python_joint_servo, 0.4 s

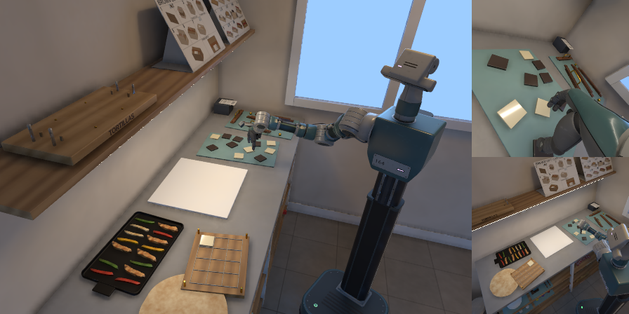R joints -44 32 73 94 17 -90 73, 4 -719 84, 2 -1 -100, -62 -79 0, 62, tips 15 8 124, 24 85 126, 6 85 125, -10 40 66, -22 39 59. Torso joints 795. Base. Camera 1265 270 1009, -64 -56 -53, -67 74 3
arm.servo_j([-0.761, 0.560, 1.266, 1.633, 0.288, -1.571, 1.269])
arm.gripper.move(0.062)
arm.move_thumb(0.015, 0.008, 0.124)
arm.move_index(0.024, 0.085, 0.126)
arm.move_middle(0.006, 0.085, 0.125)
arm.move_ring(-0.010, 0.040, 0.066)
arm.move_little(-0.022, 0.039, 0.059)
torso.move(0.795)
base.move(0.000, 0.000, 0.000)

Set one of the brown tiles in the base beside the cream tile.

arm.servo_j([-0.799, 0.607, 1.377, 1.360, 0.300, -1.478, 1.239])
arm.gripper.move(0.063)
arm.move_ring(-0.010, 0.040, 0.065)
arm.move_little(-0.021, 0.039, 0.059)
